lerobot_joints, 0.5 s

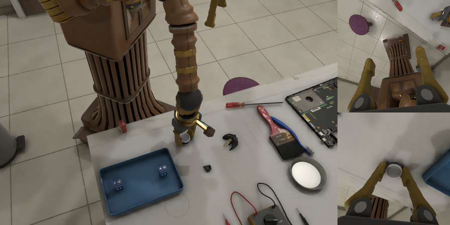R joints 114 -9 -19 98 53 -27 -22, 458 -296 18, 0 0 -100, -46 -89 0, 36. L joints 119 8 80 86 118 88 -105, 430 -22 324, 0 0 -100, 0 -100 0, 100. Torso joints 316. Camera 595 -742 792, -24 54 -81, 91 42 1
{"right_j1.pos": 114.5, "right_j2.pos": -9.1, "right_j3.pos": -19.1, "right_j4.pos": 98.1, "right_j5.pos": 52.9, "right_j6.pos": -26.7, "right_j7.pos": -21.7, "right_grip.pos": 36, "left_j1.pos": 119.3, "left_j2.pos": 8.5, "left_j3.pos": 80.5, "left_j4.pos": 86.1, "left_j5.pos": 118.2, "left_j6.pos": 87.6, "left_j7.pos": -105.4, "left_grip.pos": 100, "t1.pos": 315.6}

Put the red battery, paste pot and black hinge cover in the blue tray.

{"right_j1.pos": 117.3, "right_j2.pos": -9.5, "right_j3.pos": -19.4, "right_j4.pos": 99.9, "right_j5.pos": 52.3, "right_j6.pos": -27.7, "right_j7.pos": -21.7, "right_grip.pos": 28, "left_j1.pos": 119.3, "left_j2.pos": 8.5, "left_j3.pos": 80.5, "left_j4.pos": 86.1, "left_j5.pos": 118.2, "left_j6.pos": 87.6, "left_j7.pos": -105.4, "left_grip.pos": 100, "t1.pos": 315.6}
